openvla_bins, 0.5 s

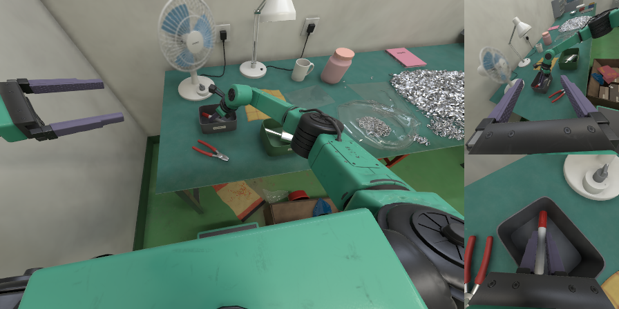R -90 -174 725, -50 13 86, 54 -73 42, 15. L -253 -108 309, 68 -36 64, 58 80 -17, 80. Camera 1335, 0 -50 -87

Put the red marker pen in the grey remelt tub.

128 135 139 128 128 128 2 128 128 128 128 128 128 255
